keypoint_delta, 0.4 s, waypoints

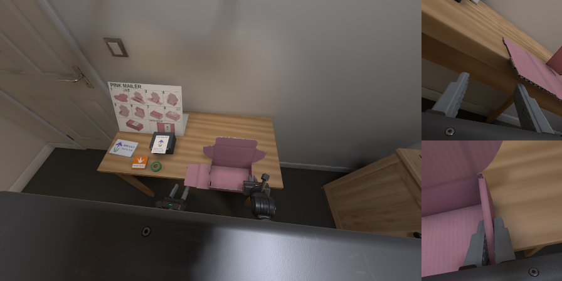R 208 732 249, 8 66 75, 99 0 -10, 9. L -157 808 222, 29 16 94, 91 -35 -22, 60. Base. Head 6 57. Camera 1557, 0 84 55, 100 0 0

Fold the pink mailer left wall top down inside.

R500502501508502498491502499 L519448511488464506504496501 B500500500 E499500
